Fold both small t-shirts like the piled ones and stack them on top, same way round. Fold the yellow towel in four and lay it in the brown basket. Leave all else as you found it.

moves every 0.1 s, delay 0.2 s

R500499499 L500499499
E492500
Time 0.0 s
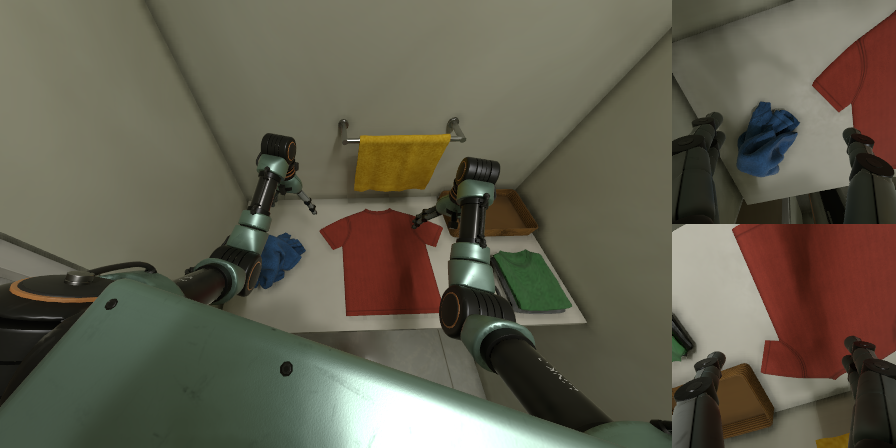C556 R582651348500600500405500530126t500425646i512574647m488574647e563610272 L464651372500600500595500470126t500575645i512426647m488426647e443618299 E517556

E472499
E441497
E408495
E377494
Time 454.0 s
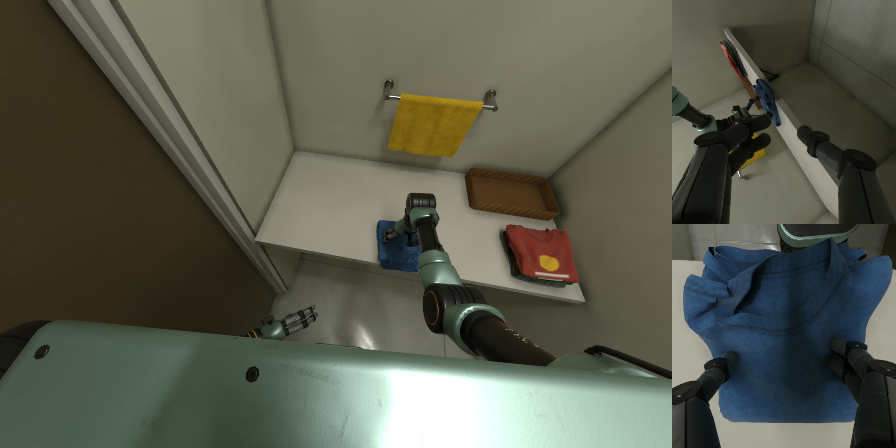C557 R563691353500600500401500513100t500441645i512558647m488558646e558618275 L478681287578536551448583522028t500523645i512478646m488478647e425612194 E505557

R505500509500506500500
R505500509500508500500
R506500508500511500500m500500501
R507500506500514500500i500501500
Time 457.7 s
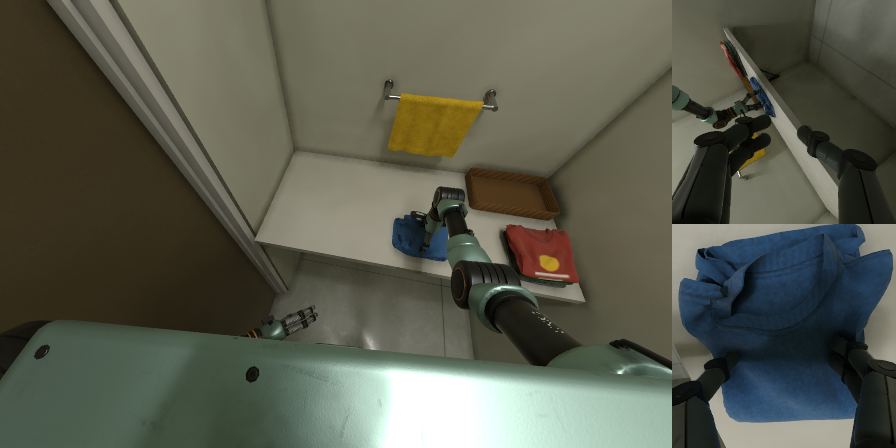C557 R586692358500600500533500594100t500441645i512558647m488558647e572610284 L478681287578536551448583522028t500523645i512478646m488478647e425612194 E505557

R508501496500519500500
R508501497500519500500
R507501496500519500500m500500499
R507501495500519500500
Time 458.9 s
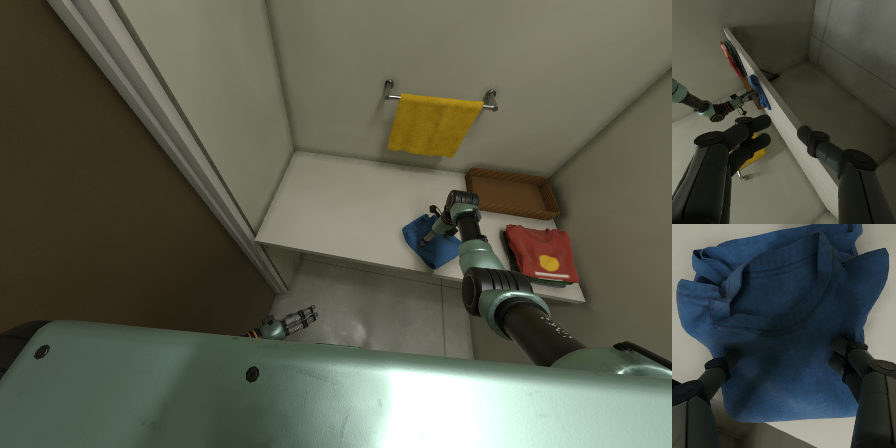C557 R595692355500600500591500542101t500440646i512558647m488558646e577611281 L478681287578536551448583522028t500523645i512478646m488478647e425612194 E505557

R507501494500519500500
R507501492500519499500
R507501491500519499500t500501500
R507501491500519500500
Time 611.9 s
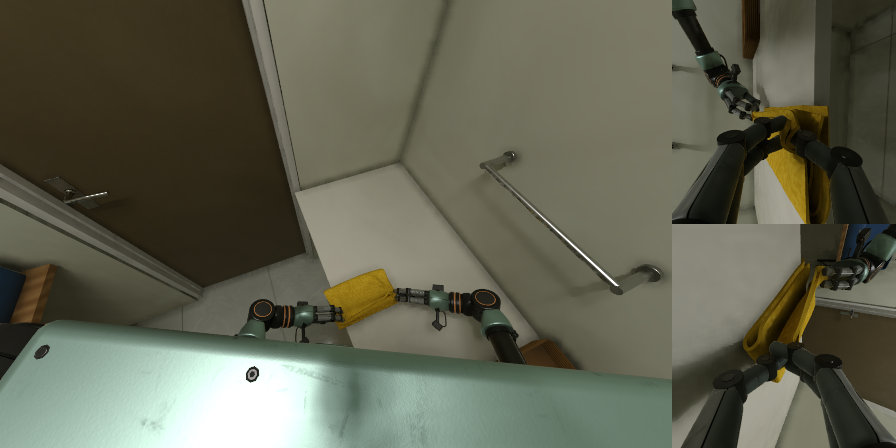C557 R551686300413542525454411492000t500496644i512493642m488507648e588624217 L502687285593537506463593492000t500510644i512496646m488495644e441625213 E505557

R502505495504499497500 L498506497502501500500
R501505495504499497500 L498506497502501501500
R501504496503499498500 L498505498
R501503497502499499500 L498503498
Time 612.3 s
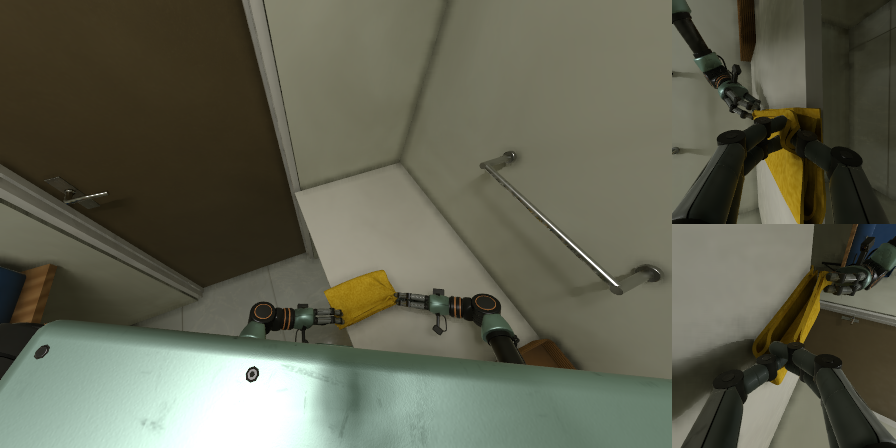C557 R551688298414544526452414486000t500496644i512493642m488507648e588623215 L502689284593537506463593496000t500510644i512496646m488495644e440625214 E505557

L498502499500500500500
hold
hold
L498499500
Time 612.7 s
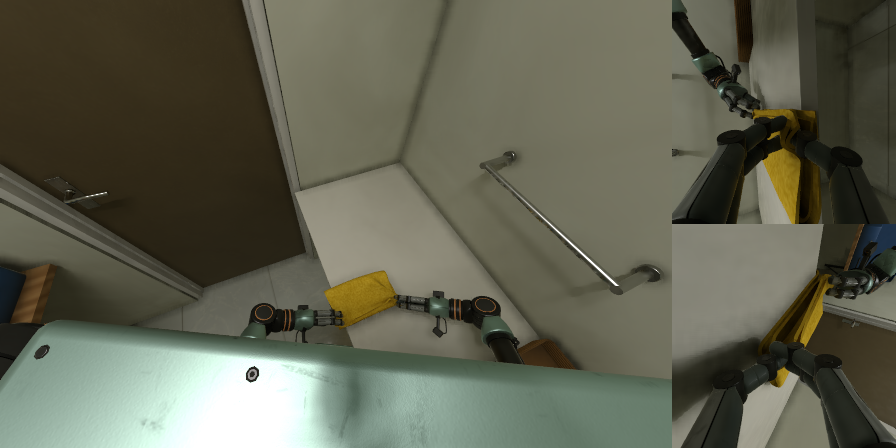C557 R552689297414544526451415483000t500496644i512493642m488507648e587623215 L502691284593537506463593497000t500510644i512496646m488495644e441625214 E505557

hold
Rt500524484
R500498500t500516489i500497497m500482490 Lt500483490i500513492m500509495
R499497500t500499498i500513503m500499497 L499498500t500498498i500497498m500495501
R499497500t500486501i500524505m500511499 L499497500t500510501i500485501m500486503
R499497499t500483502i500523505m500512499 Lt500512502i500484501m500485503
R498496499t500481503m500511499 L499498500t500513502i500485501m500486503
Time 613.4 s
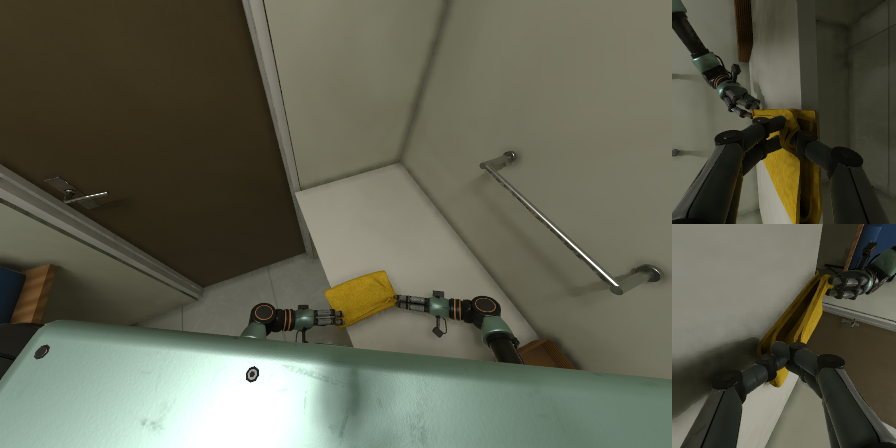C557 R551689297414544526451415483000t500495643i512496642m488509647e587623214 L502690284593537506463593497001t500511644i512493646m488493644e441625214 E505557

Rt500491501i500511502m500506500 L500497500t500506501i500492500m500493501
R498497499t500498500m500502500 Lt500501500i500498500m500498500
R498497499t500502500m500499500 L500498500i500501500m500501500
R498497499t500501500i500499500m500500501 L501498500
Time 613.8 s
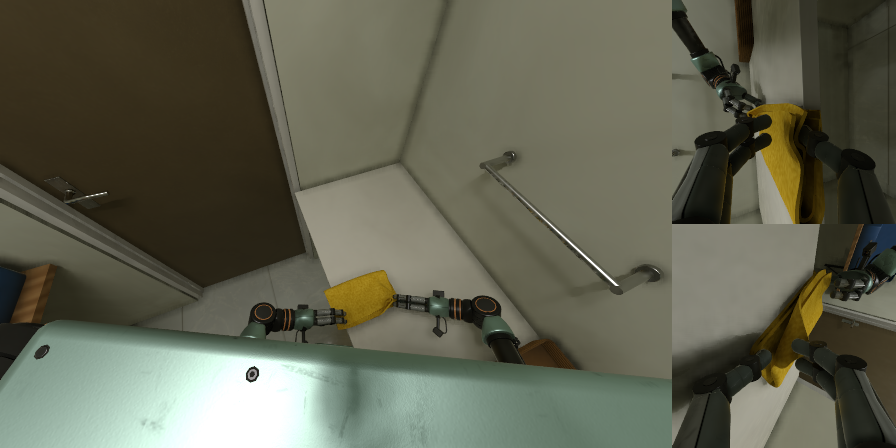C557 R551688297414544526451415483024t500478645i512517647m488520646e588623214 L502689284592538506463593497027t500522646i512478646m488479647e441625214 E505557

R498497499t500504499i500495499m500498500 L500497500
R500498499t500506498i500493498m500495499 L498498499
R503499498m500496499 L495499499
R506499498t500502499i500497499 L493499499
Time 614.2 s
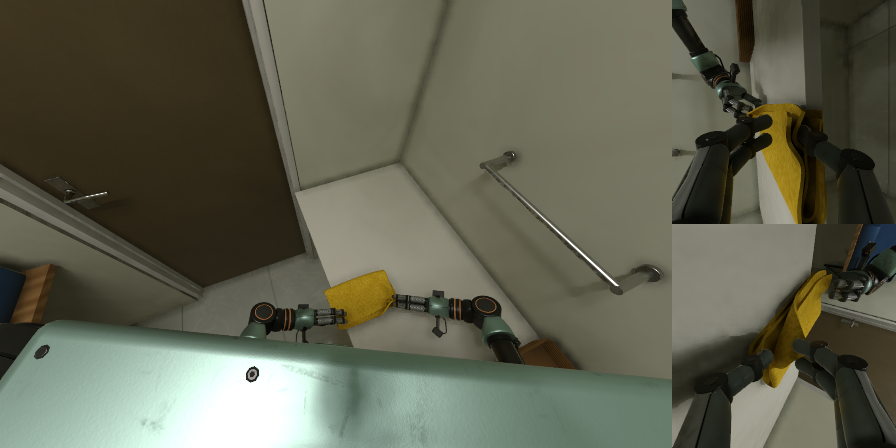C557 R550687296414544526451415483020t500480645i512516646m488519647e588623213 L502689284592538506462593497025t500521645i512479646m488480647e441625213 E505557

R508499497t500500501i500500501 L491499499
R511499497t500496502i500507502m500503501 L488499499
R513498496 L486499499
R514497495501500500500t500497501 L484498498
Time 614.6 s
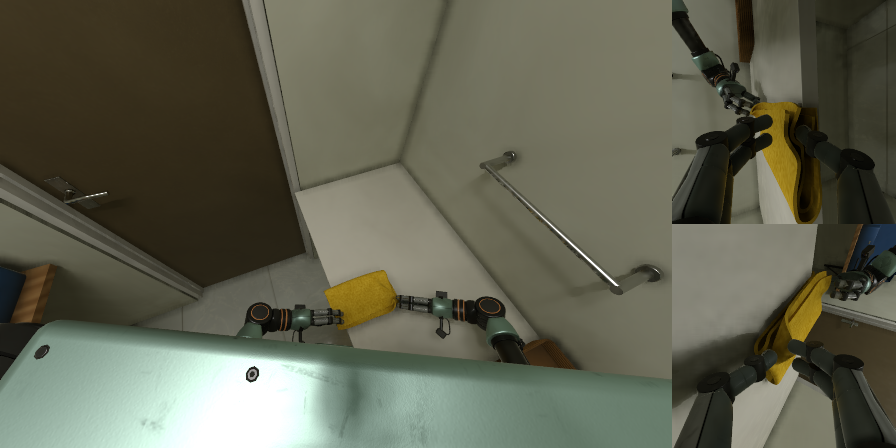C557 R553687296414544526451415483014t500484644i512513646m488516646e589622213 L499689283592538506463593497025t500521645i512480646m488480647e439625213 E505557

R515496495 L484496498
R515495495i500501500 L484495498
R513494495 L485494499
R507496497 L491496499
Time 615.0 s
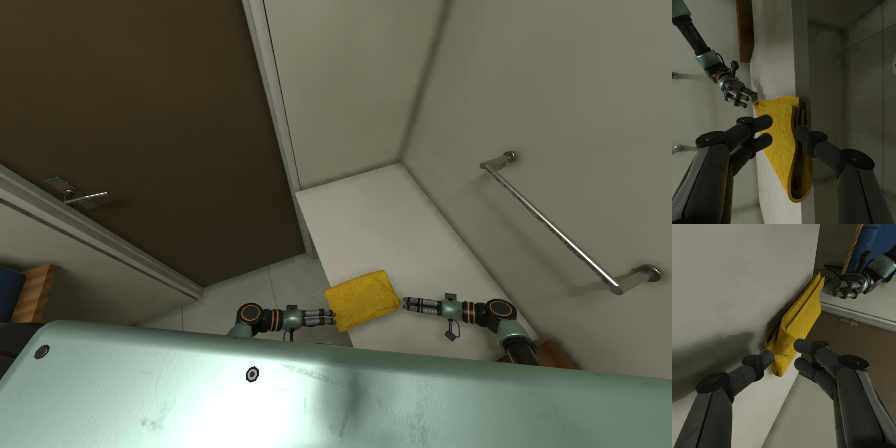C557 R560686294414544526451415482021t500480646i512519647m488519647e594620212 L493688283592538506463593497025t500521645i512480646m488480647e433624212 E505557

hold
hold
hold
hold
L499499500
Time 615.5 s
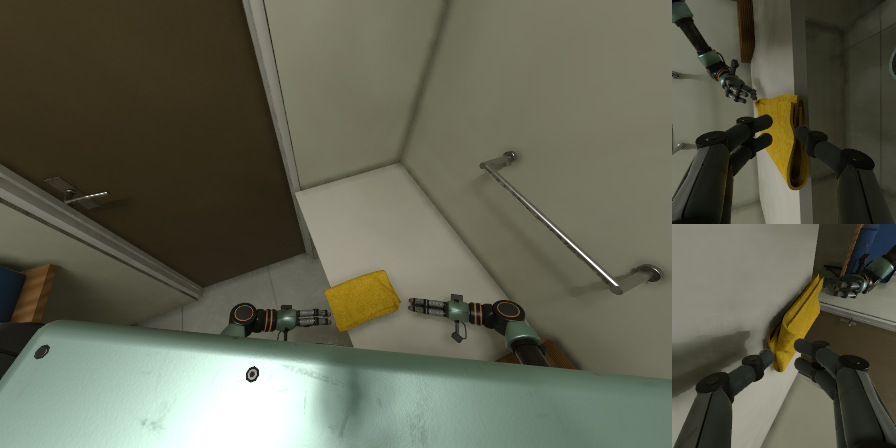C557 R562685293414544526451415482021t500480646i512519647m488519647e597618211 L490687283592538506463593497025t500521645i512480646m488480647e429623212 E505557

R499499499
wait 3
R493494502500501500500 L499500500t500508500i500492500m500492500
R486487506500503499500 L498501501501498500500t500517500i500483500m500483500
R478479509501504499500 L497502502501497499500t500519500i500481500m500481500
R474475511502505499500 L496503501500497499500
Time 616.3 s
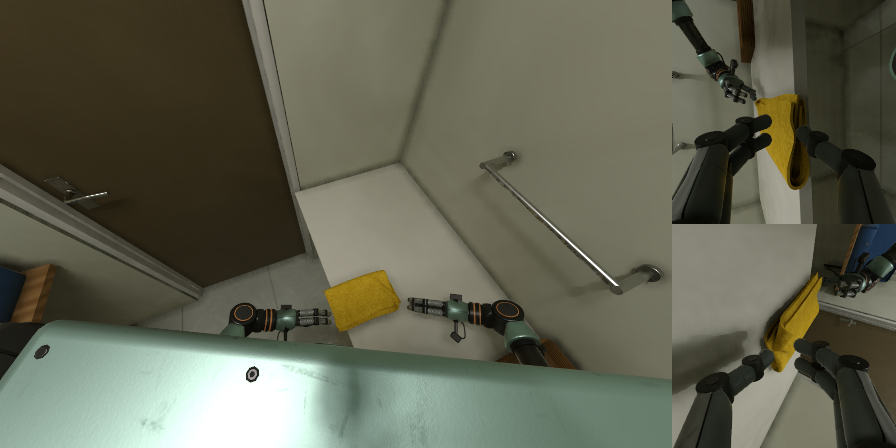C557 R560683293414544527451415483021t500480646i512519647m488519647e597618211 L489687283592538506463593497031t500525646i512477647m488477647e429623212 E505557

R473472513502506500500 L496503502500496499500
R473471514502506500500 L496503503500496499500
R474471515503507500500 L497503503500496499500
R475472516504509501500 L497503503501496499500
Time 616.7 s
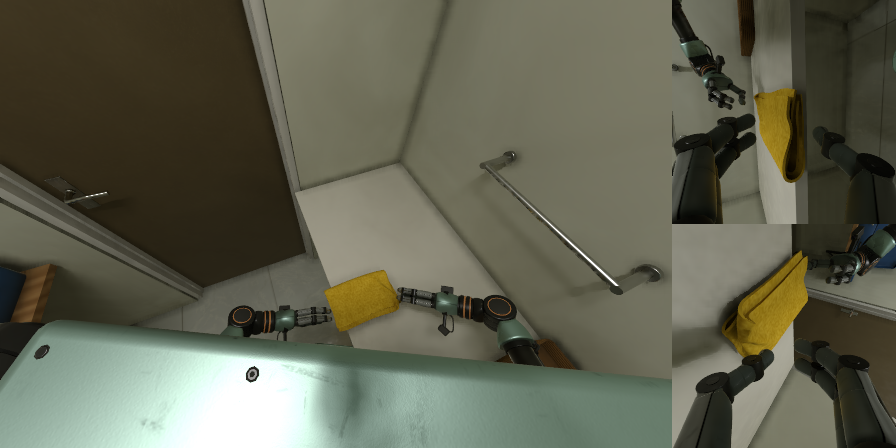C557 R551673299417545534448416485021t500480646i512519647m488519647e595617206 L488688284592536512464593495063t500541645i512461647m488461647e428623212 E505557

R476471517504510501500 L498503503501496499500
R477472517504511501500 L498503503500496499500
R479471519505512502500 L499503504500495498500
R480471520506513503500 L499504505501495498500
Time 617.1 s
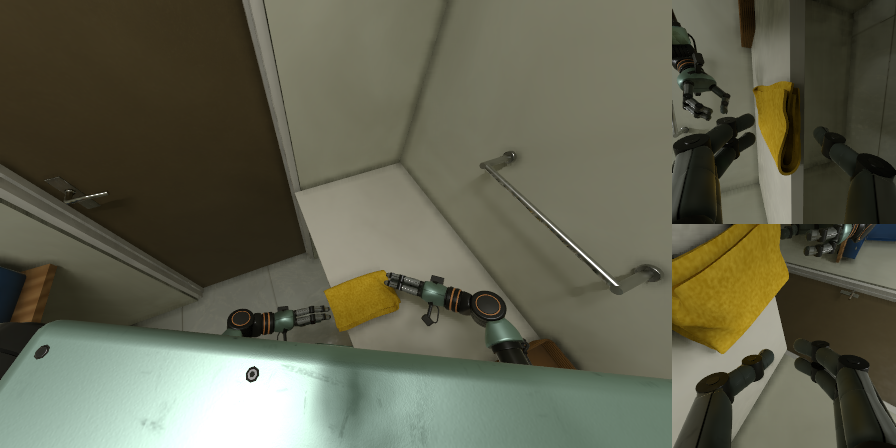C557 R541661306422542547447416488021t500480646i512519647m488519647e588619202 L487689286592535517466594494064t500541645i512460646m488460647e428623211 E505557

R483471520506515503500 L500504505501495498500
R486471519507516504500 L500504506500495499500
R491473517507516504500 L501504505500495499500
R495476515507515504500 L501503505501495499500
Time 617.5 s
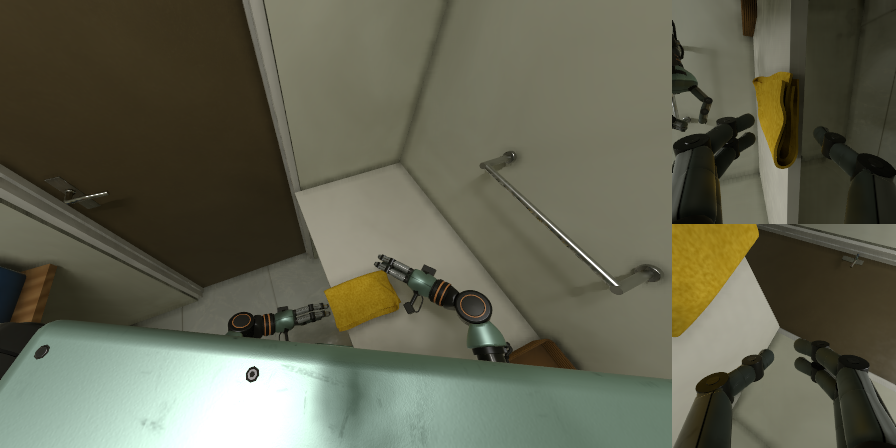C557 R533649315432535564448415491021t500480646i512519647m488519647e575622199 L487691288592532524469595492064t500541645i512460646m488460647e429623212 E505557

R498482511506512503500 L501502504
R500487507504509503500 L501501503500498499500
R500493503
R500498501501502501500 L501500500500499500500
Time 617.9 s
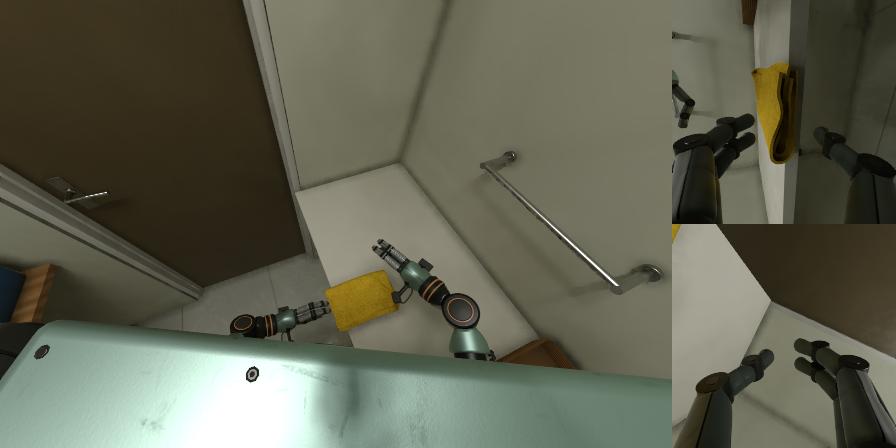C557 R532641321444526579451413493021t500480646i512519647m488519647e560622196 L488692290591531529470595491064t500541645i512460646m488460647e430624212 E505557

hold
hold
hold
hold
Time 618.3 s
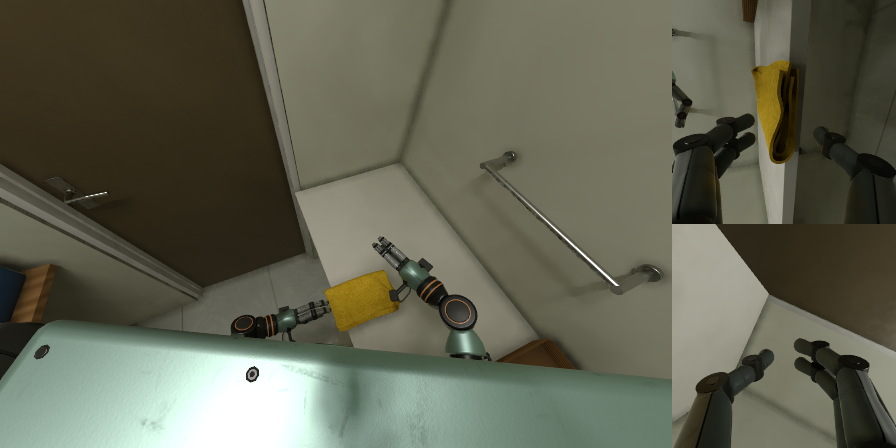C557 R532640322446524581452413494021t500480646i512519647m488519647e556622195 L488692290590531530471595491064t500541645i512460646m488460647e430624212 E505557

L505501502t500495500i500505500m500505500
L511503504
L516504506t500495500i500505500m500505500
L517504505t500499500i500501500m500501500
L515502505t500493499i500505499m500505499
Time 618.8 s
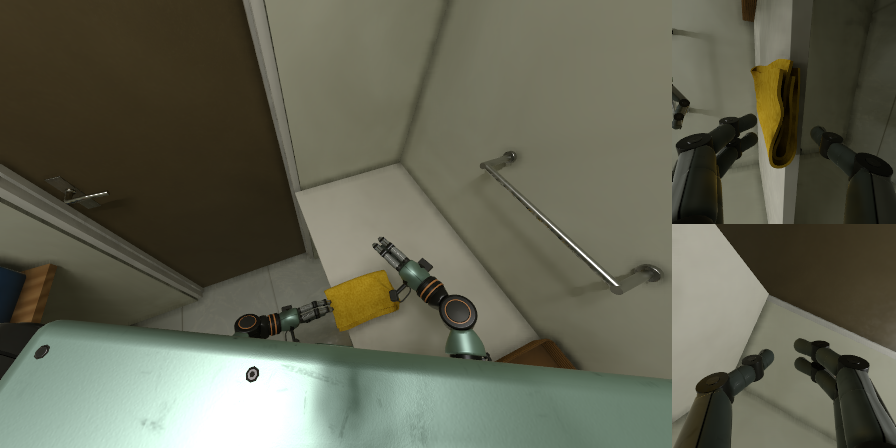C557 R532640322446524581452413494021t500480646i512519647m488519647e557622195 L491693292590531530471595491057t500537645i512464647m488464647e432624213 E505557

L514502504t500498500i500502500m500502500
L510501503t500494499i500505499m500505499
L506500502t500501500i500500501m500500501
L502500501m500499500
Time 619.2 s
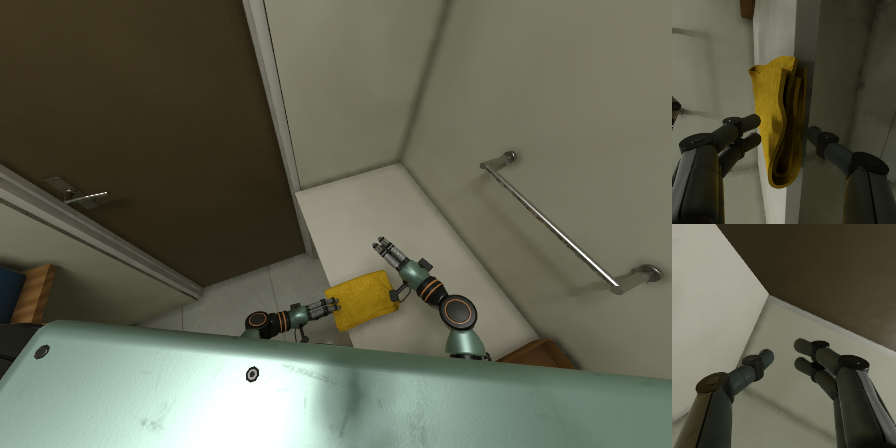C557 R532640322446524581452413494021t500480646i512519647m488519647e556622195 L497695293590531530471595491049t500533645i512467646m488467646e437626215 E505557

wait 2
L500499500
Lt500497501i500505500m500504500
L500499500499500500500t500496501m500505500
Lt500496500i500506499
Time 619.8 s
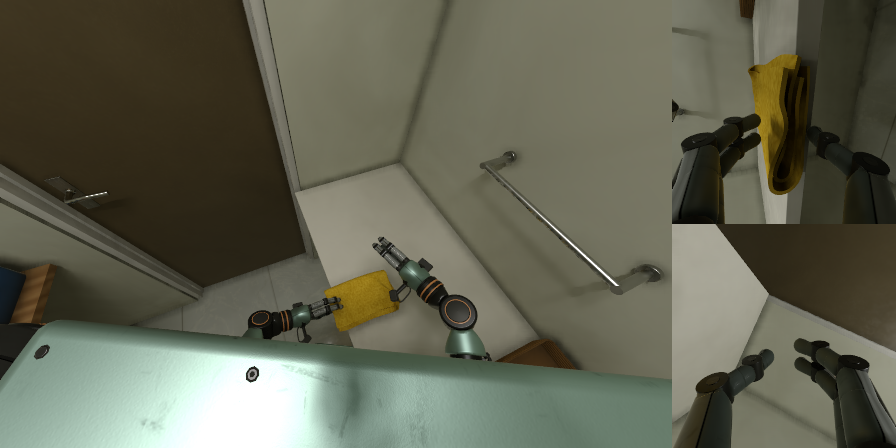C557 R532640322446524581452413494021t500480646i512519647m488519647e556622195 L498695294590531530471595491050t500534645i512467647m488466647e439626216 E505557

Lt500495500i500506500m500505500
L500499499t500494500i500506500m500505500
Li500505500m500505500
Lt500495500i500505500m500505500
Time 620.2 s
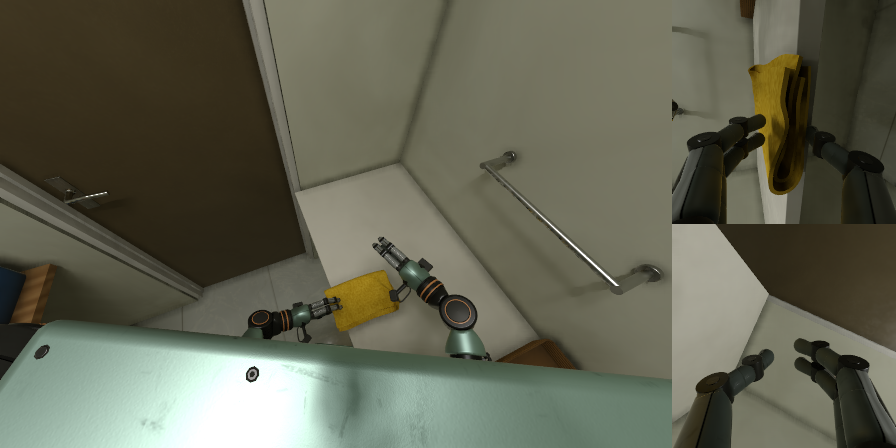C557 R532640322446524581452413494021t500480646i512519647m488519647e556622195 L498695294590531529471595490039t500529646i512473647m488472647e439626216 E505557

Lt500495500i500506500m500505500
Lt500494500m500505500
Lt500495500i500505500m500505500
Lt500495500i500506500m500505500
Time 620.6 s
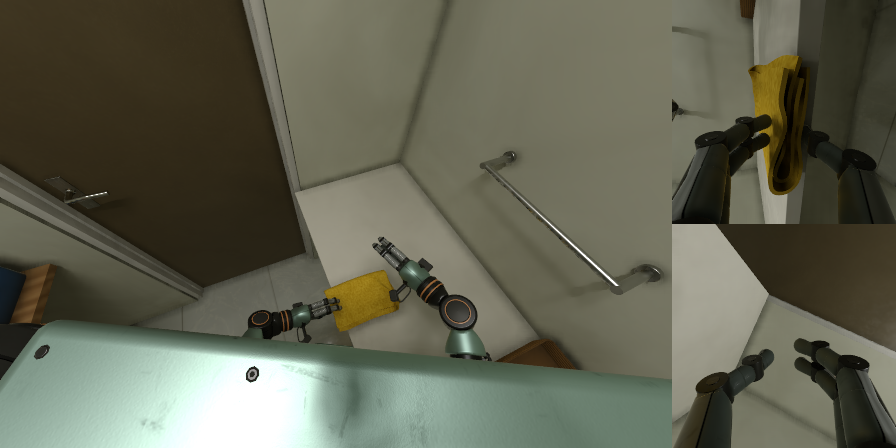C557 R532640322446524581452413494021t500480646i512519647m488519647e556622195 L498695294590531529471595490027t500522646i512479647m488478647e439626216 E505557

Lt500495500m500505500
Lt500495500i500506500m500505500
Lt500494500i500506500m500505500
Lt500494500i500507500m500506500
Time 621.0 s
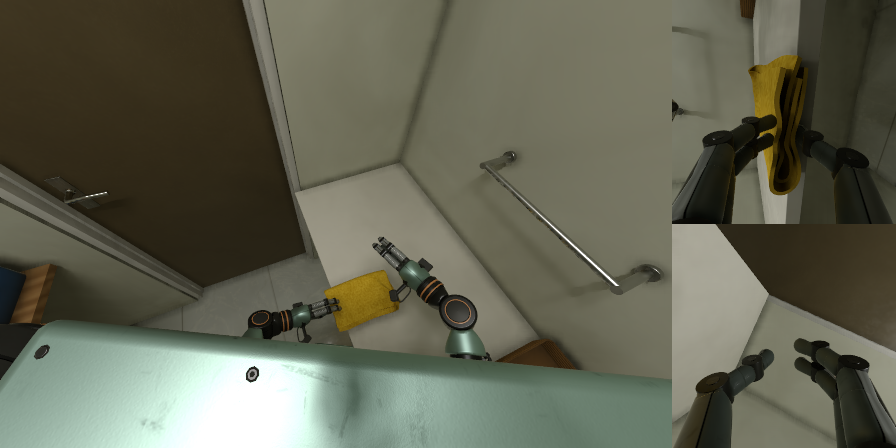C557 R532640322446524581452413494021t500480646i512519647m488519647e556622195 L498695294590531529471595490016t500517646i512484647m488483647e439626216 E505557

Lt500494500i500507499m500506500
Lt500493499i500509498m500507499
Lt500498499i500510498m500508499
Li500505498m500509498
Lt500491496i500509496m500508497
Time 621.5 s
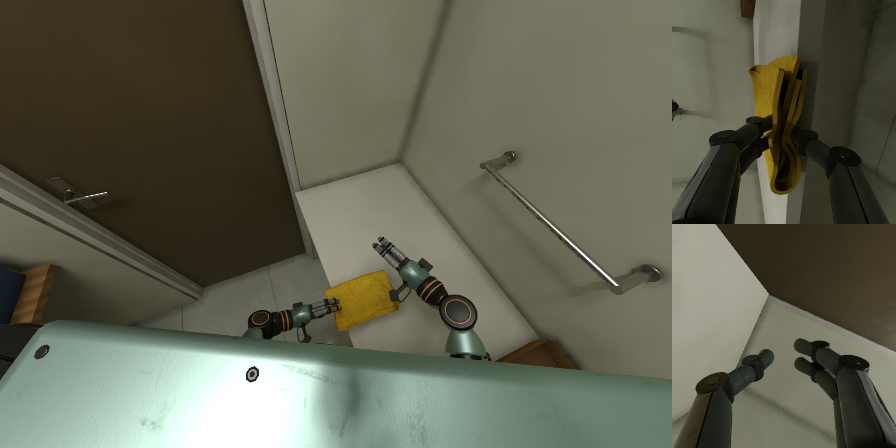C557 R532640322446524581452413494021t500480646i512519647m488519647e556622195 L498695294590531529471595490009t500513647i512487649m488486648e439626216 E505557

L500500500t500478490i500517492m500515493
Lt500468483i500525487m500523488
Lt500467480i500527485m500526486
hold
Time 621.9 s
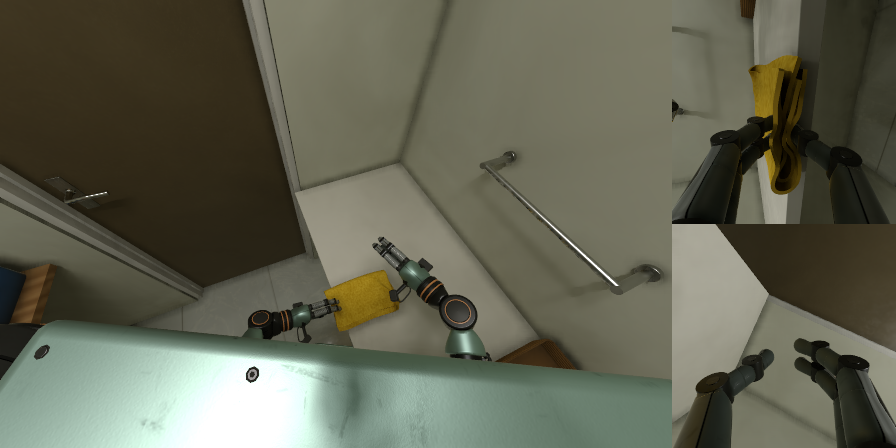C557 R532640322446524581452413494021t500480646i512519647m488519647e556622195 L498694294590531529471595490007t500512646i512489648m488488648e439626216 E505557

hold
L500493500500501500500t500470481i500527486
L501486501500502500500
L502477503501503501500
L503472505501503500500
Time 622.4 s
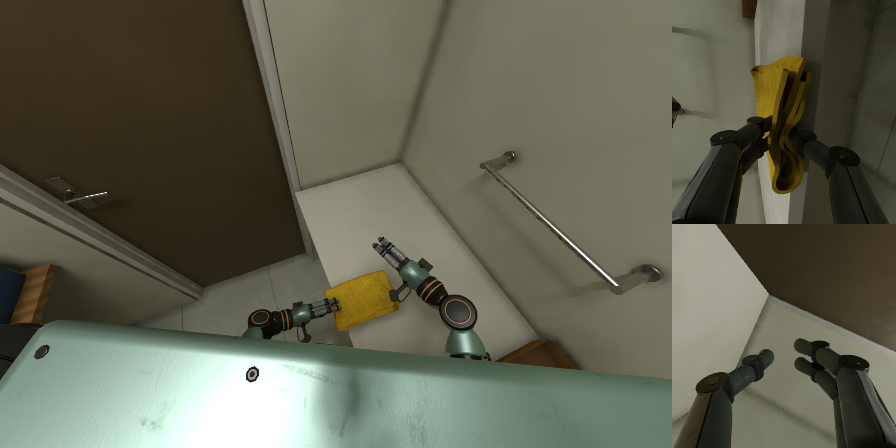C557 R532640322446524581452413494021t500480646i512519647m488519647e556622195 L498693294591531529471595490004t500510645i512489648m488488647e439626216 E505557

L504470505500504500500
L504469507500504500500
L504468508500504500500
L503470508501504499500
